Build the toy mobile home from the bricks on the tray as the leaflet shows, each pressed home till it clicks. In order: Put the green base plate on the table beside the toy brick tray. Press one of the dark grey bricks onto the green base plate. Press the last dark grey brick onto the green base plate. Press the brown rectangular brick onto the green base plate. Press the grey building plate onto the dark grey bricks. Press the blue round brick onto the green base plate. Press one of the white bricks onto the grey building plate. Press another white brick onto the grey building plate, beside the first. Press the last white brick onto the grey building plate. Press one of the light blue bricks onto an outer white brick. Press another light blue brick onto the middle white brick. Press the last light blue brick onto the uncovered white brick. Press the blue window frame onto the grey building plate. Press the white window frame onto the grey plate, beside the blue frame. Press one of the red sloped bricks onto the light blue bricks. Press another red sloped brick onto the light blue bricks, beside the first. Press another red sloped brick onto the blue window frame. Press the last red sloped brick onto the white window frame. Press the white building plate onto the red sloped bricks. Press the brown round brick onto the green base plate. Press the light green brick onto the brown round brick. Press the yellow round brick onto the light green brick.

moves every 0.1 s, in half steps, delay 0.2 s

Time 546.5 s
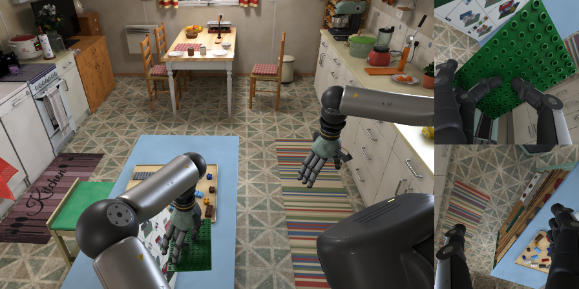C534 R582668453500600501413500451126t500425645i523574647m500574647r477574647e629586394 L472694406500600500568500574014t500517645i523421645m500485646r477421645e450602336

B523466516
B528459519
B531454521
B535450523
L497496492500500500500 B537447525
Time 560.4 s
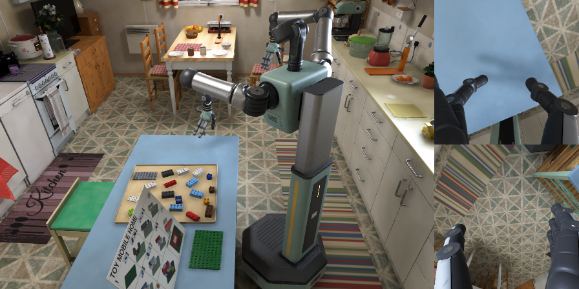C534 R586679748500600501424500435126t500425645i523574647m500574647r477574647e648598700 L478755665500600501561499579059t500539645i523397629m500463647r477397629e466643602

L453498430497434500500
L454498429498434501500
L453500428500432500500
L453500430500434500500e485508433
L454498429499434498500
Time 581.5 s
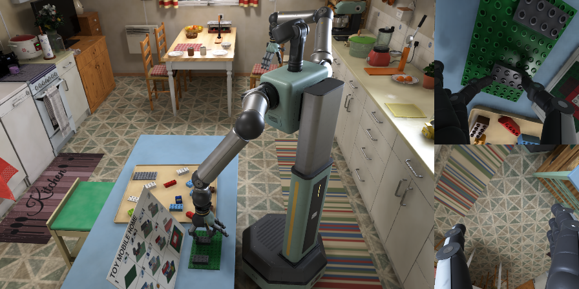C534 R586679748500600501424500435126t500425645i523574647m500574647r477574647e648598700 L479767470499600499403499474050t500534645i523402632m500467647r477403634e527634476

L503498500
L505480503
L506462511500496500500t500502500m500498500
L507452535502478499500t500503500m500497500
L510452564502456499500e490470510
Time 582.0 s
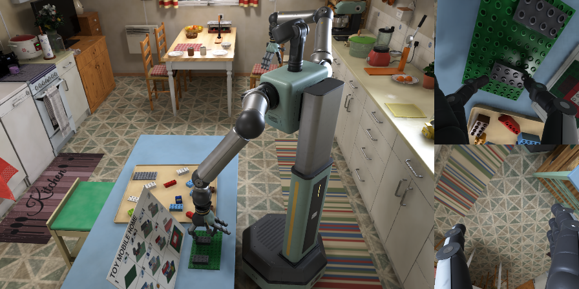C534 R586679748500600501424501435126t500425645i523574647m500574647r477574647e648598700 L479765470499600499403499474054t500536645i523398629m500465646r477397629e528633476

L512466590502444499500e483480508
L513478607503438498500e486500501
L511488611503438498500e479522496
L512496608502438499500
L512504593503448500500
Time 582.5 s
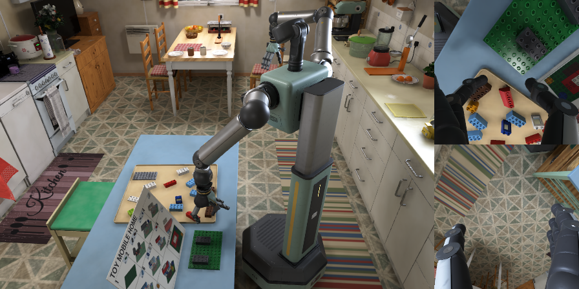C534 R586680748500600501424500435126t500425645i523574647m500574647r477574647e648598701 L481755489500600500421500439059t500539645i523398629m500463646r477397629e531626478

L511512578503460500500
L507522548502478499500
L507528525
L505518509
hold
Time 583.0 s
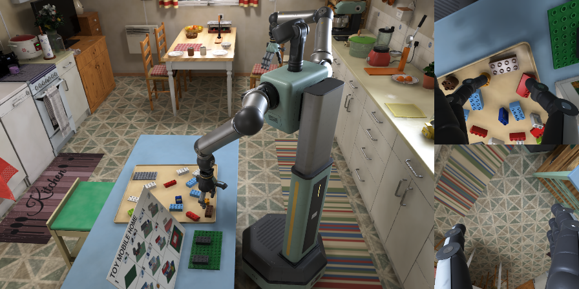C534 R586679748500600501424500435126t500425645i523574647m500574647r477574647e648598700 L483757512500600501453501412059t500539645i523398629m500462646r477397629e525632477

hold
hold
L504518499498498501500
L504534499e463532501
L503536498498498501500e467534500
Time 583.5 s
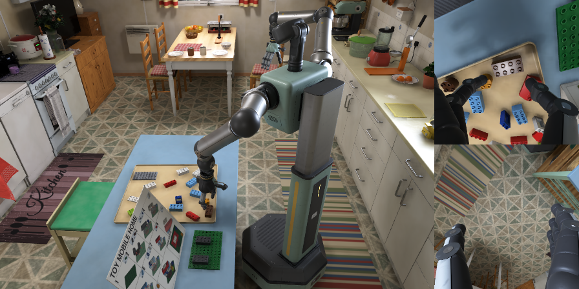C534 R586679748500600501424500435126t500425645i523574647m500574647r477574647e648598700 L483759514500600501453501411059t500539645i523398629m500462646r477397629e524633477

L503532498
L504526499
L504520499
L503510500
hold
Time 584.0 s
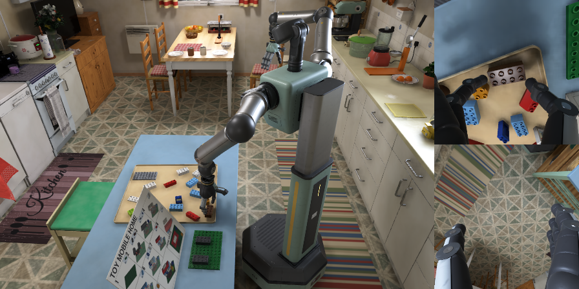C534 R586679748500600501424501435126t500425645i523574647m500574647r477574647e648598700 L483767513500600500455500411059t500539645i523398629m500462646r477397629e519638477

hold
Lt500497500m500503500
Lt500493500m500507500
Lt500490500m500510500
Lt500489500m500511500
Lt500497500i500501501m500505499r500501500
Lt500494499i500504504m500510498r500503502
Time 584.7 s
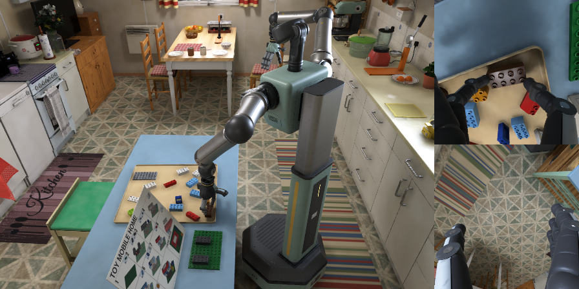C534 R586679748500600501424500435126t500425645i523574647m500574647r477574647e648598700 L483769513500600500455500411050t500534645i523398629m500467646r477397629e518639477

Lt500493498i500506505m500512497r500506505
Lt500492498i500506505m500513497r500506505
Li500505504m500513497r500506505
Lt500491498i500502502m500515496r500506505
Li500501501m500516496r500507505
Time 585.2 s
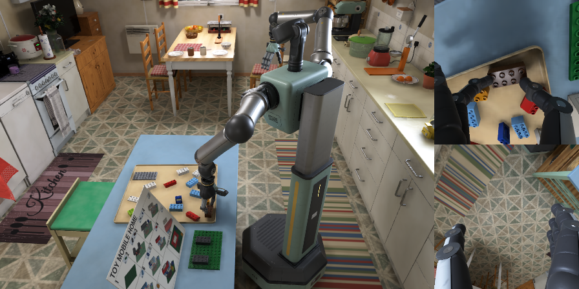C534 R586680748500600501424500435126t500425645i523574647m500574647r477574647e648598700 L483768514500600500455500411040t500529644i523405636m500472646r477403634e519639477

L503492498t500490498i500501501m500517496r500507504
L503474495t500489497i500503502m500518495r500506504
L507458477500498500500r500507504
L512450447i500503502m500517495r500507504
L515456419500496500500t500489497i500503502
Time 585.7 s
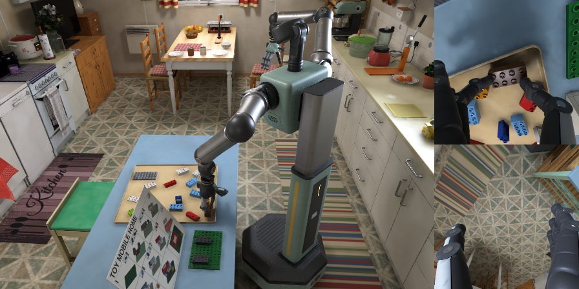C534 R586679748500600501424501435126t500425645i523574647m500574647r477574647e648598700 L483766513500600500455500411040t500530645i523408638m500472646r477412640e520637477

L517470400500494500500i500503502r500505502e527452509
L517484390500494500500r500504502e491442520
L514492389498496501500e463444527
L514494389498496501500e450456527
L518494387500496500500e447472524
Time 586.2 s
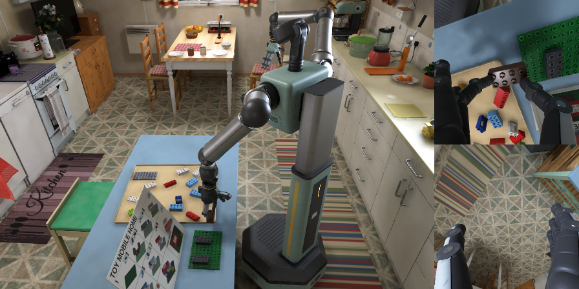C534 R586679748500600501424500435126t500425645i523574647m500574647r477574647e648598700 L486756491500600500459500409040t500530644i523412641m500472646r477420644e531623479

L517500395500496500500e459498509
L515508412500496503500
L512516437
L508524465
L503524485
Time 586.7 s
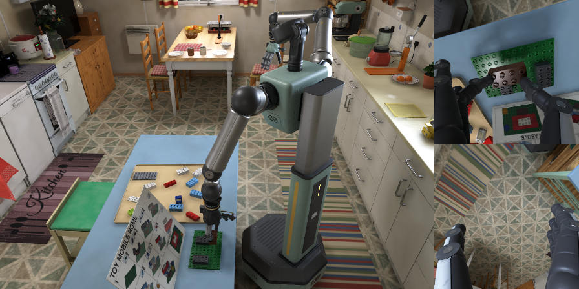C534 R586679748500600501424500435126t500425645i523574647m500574647r477574647e648598700 L489755462499600500462499407040t500530644i523413641m500472646r477421645e525616483

hold
L503502500
hold
hold
L502506499500502500500
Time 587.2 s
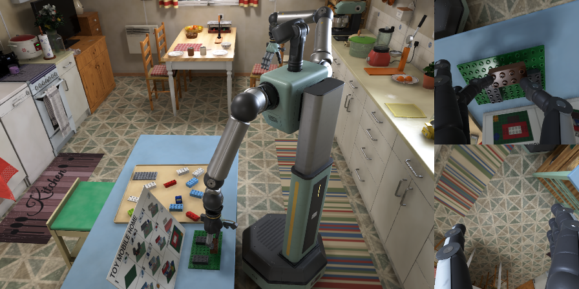C534 R586680748500600501424500435126t500425645i523574647m500574647r477574647e648598700 L490759457499600499462499407040t500530644i523413641m500472646r477421645e524620481

L499514498502504499500
L499520498
L500524497
L500520500
L500512500
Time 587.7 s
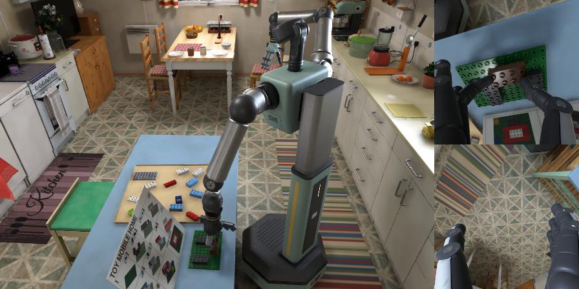C534 R586679748500600501424500435126t500425645i523574647m500574647r477574647e648598700 L490762457500600500461500408040t500530644i523413641m500472646r477421645e522622480

L502512499
L503514500
hold
hold
hold
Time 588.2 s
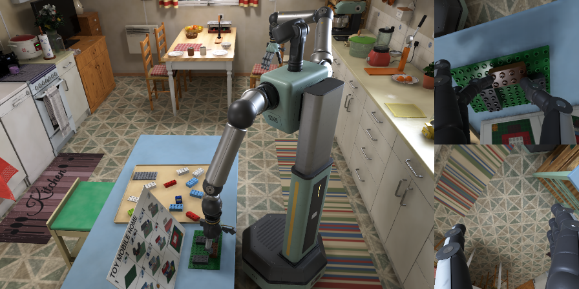C534 R586680748500600501424500435126t500425645i523574647m500574647r477574647e648598700 L489766457500600500461500408040t500529644i523413641m500472646r477421645e521626479

L501502502500502500500
hold
L500502503
hold
L503508500
L504516499
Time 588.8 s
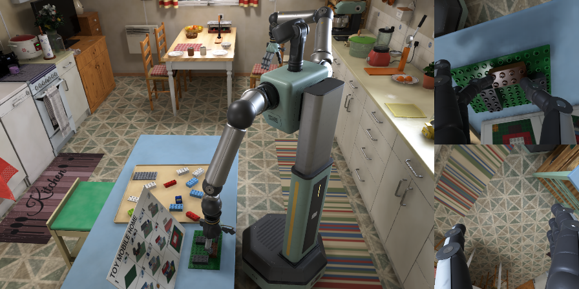C534 R586680748500600501424500435126t500425645i523574647m500574647r477574647e648598700 L489766457500600500460500408040t500529644i523413641m500472646r477421645e520626480

L504520499
L503526500
L501530502
L503530500t500489498m500516497r500501500
L503530500
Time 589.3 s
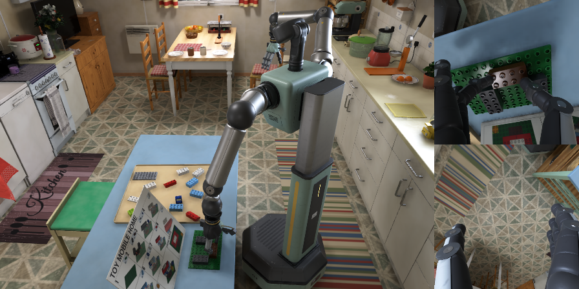C534 R586680749500600500424500435126t500425645i523574647m500574647r477574647e648598700 L489768457499600500460499408040t500530644i523413641m500472645r477421645e520628479

hold
hold
L503512500
L503498500m500516498
L503496500t500493499i500496497m500510499r500494497
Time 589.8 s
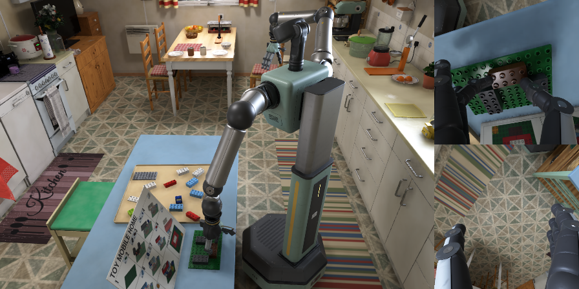C534 R586680749500600500424500435126t500425645i523574647m500574647r477574647e648598700 L489768457499600499460499408041t500530644i523413641m500472644r477422645e519628479

Lt500501500i500490492m500501500r500486492
L506498501t500507500i500490492m500494500r500479487
Lt500508500i500490492m500493500r500485490
Li500491493r500489493
Lr500493495
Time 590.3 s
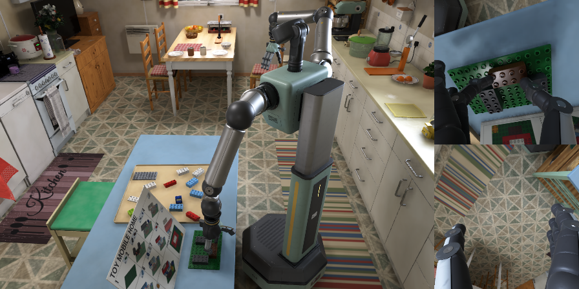C534 R586679748500600501424501435126t500425645i523574647m500574647r477574647e648598700 L489767457500600500460500408041t500530644i523406636m500472646r477411639e520627480

Lt500501500r500495496
L503498500
L501478504
L500458513r500497497
L493452543
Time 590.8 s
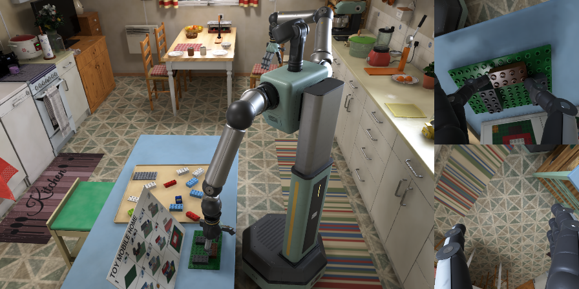C534 R586679748500600501424501435126t500425645i523574647m500574647r477574647e648598700 L489766457500600500460500408054t500536644i523397629m500465646r477400631e520625480

L484458579t500502500m500498500e494468515
L475472604t500503500m500497500
L469488616
L465498620502498499500r500497497
L459500616
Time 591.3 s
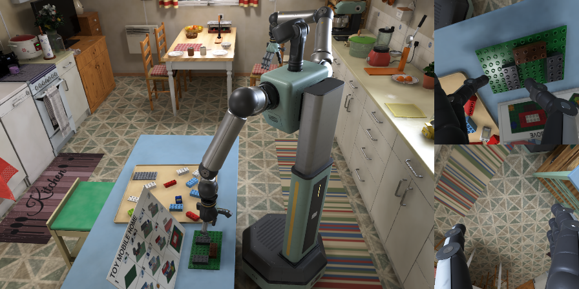C534 R586680748500600501424500435126t500425645i523574647m500574647r477574647e648598701 L485756473499600500460499408056t500537644i523397629m500464646r477399631e522616483

L452500614501498502500t500501501e441532506
L446500609501498502500e435540508
L434500603e422550514
L424500598502498499500e415556519
L415500595e410564525
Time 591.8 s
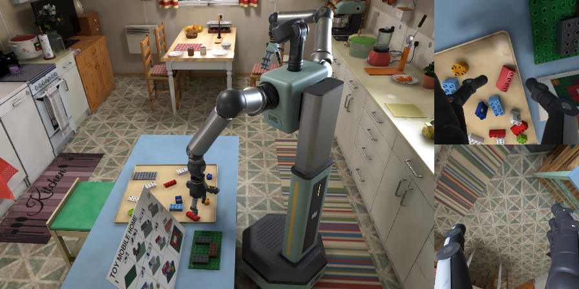C534 R586679748500600501424501435126t500425645i523574647m500574647r477574647e648598700 L471756505499600500462500408059t500540645i523397629m500463646r477399631e511619486

L415502590500498500500e411568529
L413500589500496500500e410572538
L413498587e412576547
L415500585e419586549
L414500588501498502500e420590560
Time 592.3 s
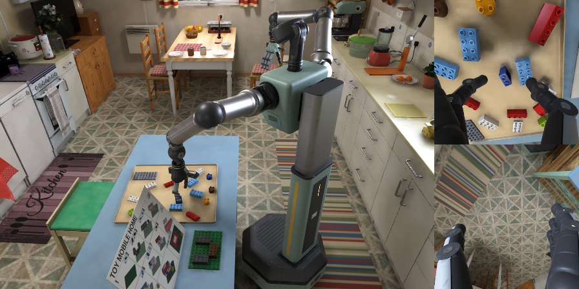C534 R586679748500600501424501435126t500425645i523574647m500574647r477574647e648598700 L447756531500600501464501407060t500540645i523397629m500463646r477399631e491634491

L413498589
L415500585498498501500
L413500587498498501500
L413500589
L414500588498498501500
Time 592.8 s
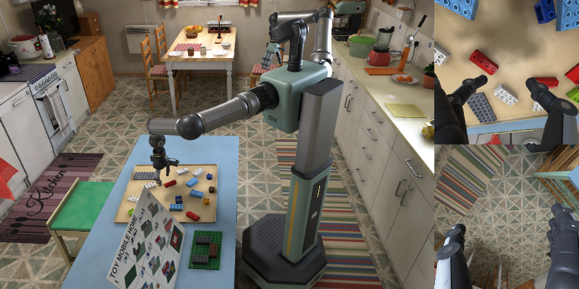C534 R586679748500600501424501435126t500425645i523574647m500574647r477574647e648598700 L422756555500600501466501406060t500540645i523397629m500463646r477399631e472654506

L419504584e446546647
L431508575e456520647
L443508560e468514640
L468520533e481518612
L487528516e490520584
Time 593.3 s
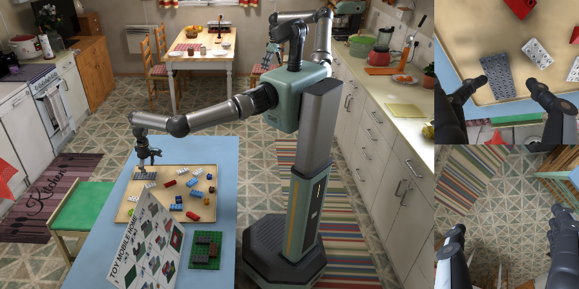C534 R586680748500600501424501435126t500425645i523574647m500574647r477574647e648598700 L399757579502600501467502406060t500540645i523397629m500463646r477400631e458668537

L498518501e495516558
L506506498e495510542
Le496506537
hold
L510502500
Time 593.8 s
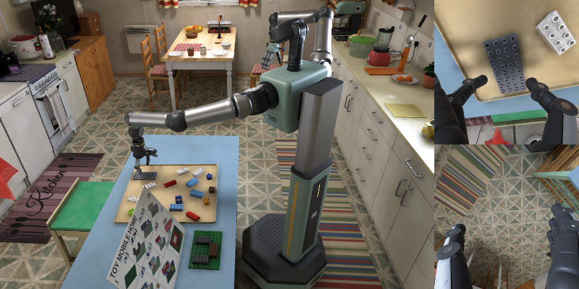C534 R586679748500600501424500435126t500425645i523574647m500574647r477574647e649598700 L392762584501600501467501406060t500540645i523397629m500463646r477400631e456670549

L510518500
L509532498
L509536498
L512532499
L512526499
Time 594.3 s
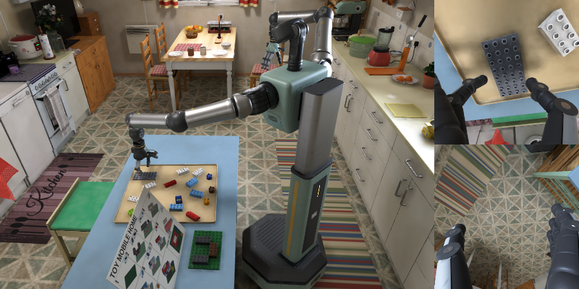C534 R586680748500600501424500435126t500425645i523574647m500574647r477574647e649598700 L392766584500600500467501406060t500540645i523397629m500463646r477400631e456672551

L514518499
hold
hold
hold
Lt500498500m500501501r500498498
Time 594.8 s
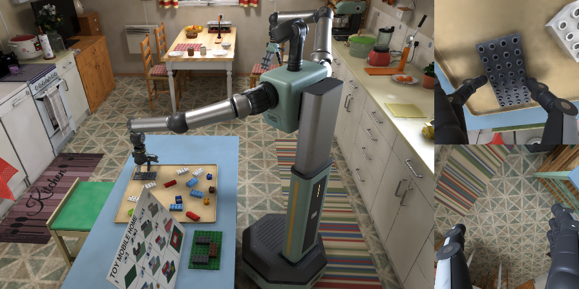C534 R586680748500600501424500435126t500425645i523574647m500574647r477574647e649598700 L392772584500600500467500406060t500540645i523397629m500463646r477400631e457674554

Lt500495500m500505501
Lt500492499m500508500
Lt500489500m500511500
Lt500498499m500502499
L513500497t500494499i500502502m500510498r500499499
Lt500493498i500504504m500511497r500501501
